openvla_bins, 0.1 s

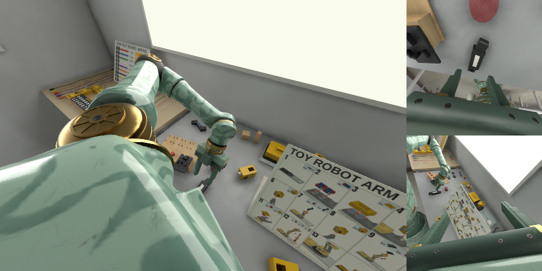R 443 84 -63, -20 -23 95, 78 -62 1, 110. L 0 155 511, -31 88 36, 78 46 -43, 54. Base. Head 62 47. Camera 569, 0 -69 -73

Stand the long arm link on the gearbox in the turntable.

128 128 128 128 128 128 255 128 128 128 128 128 128 124 128 128 128 128 128
